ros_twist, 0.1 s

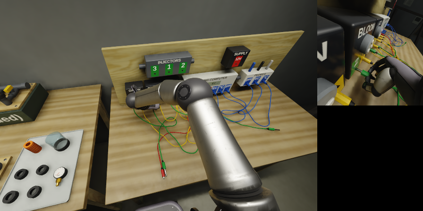R 613 -84 57, 48 4 -88, -5 -100 -7, 3, tips 13 27 91, 15 47 92, 5 38 53, -9 36 47. Base. Head -12 48. Camera 128 -17 603, 66 -14 -74, -21 -98 0

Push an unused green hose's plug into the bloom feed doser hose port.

twist: {linear: {x: 0.027, y: 0.003, z: -0.001}, angular: {x: 0.00, y: 0.00, z: 0.00}}
gripper: {position: 0.000}
thumb: {thumb_x: 0.001, thumb_y: 0.010, thumb_z: -0.008}
index: {index_x: -0.002, index_y: -0.012, index_z: -0.013}
middle: {middle_x: 0.000, middle_y: 0.000, middle_z: 0.000}
ring: {ring_x: 0.000, ring_y: 0.000, ring_z: 0.000}
cmd_vel: {linear: {x: 0.000, y: 0.000}, angular: {z: 0.00}}
head: {pan: 0.00, tilt: 0.00}
